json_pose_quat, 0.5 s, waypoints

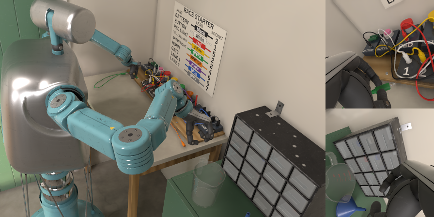R 477 -370 296, 4 -50 -86, 100 9 0, 12, tips 17 28 107, 17 66 108, 7 43 74. L 494 456 87, 9 -5 -99, -57 -82 -1, 0, tips 18 -35 106, 19 -56 108, 7 -45 62. Base. Camera 11 -1044 994, 34 75 -58, 93 -35 9
{"right": {"position": [0.477, -0.370, 0.296], "rotation": [0.191, 0.651, 0.714, -0.176], "gripper": 0.012, "thumb": [0.017, 0.028, 0.107], "index": [0.017, 0.066, 0.108], "middle": [0.007, 0.043, 0.074]}, "left": {"position": [0.494, 0.456, 0.087], "rotation": [0.011, 0.953, -0.299, 0.051], "gripper": 0.000, "thumb": [0.018, -0.035, 0.106], "index": [0.019, -0.056, 0.108], "middle": [0.007, -0.045, 0.062]}, "base": [0.000, 0.000, 0.000]}

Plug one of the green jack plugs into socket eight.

{"right": {"rotation": [0.195, 0.648, 0.715, -0.176], "gripper": 0.013, "index": [0.017, 0.067, 0.108]}, "left": {"position": [0.514, 0.342, 0.107], "rotation": [-0.093, 0.850, -0.497, -0.148], "gripper": 0.001, "thumb": [0.019, -0.038, 0.105], "index": [0.020, -0.052, 0.106]}, "base": [0.000, 0.000, -0.001]}
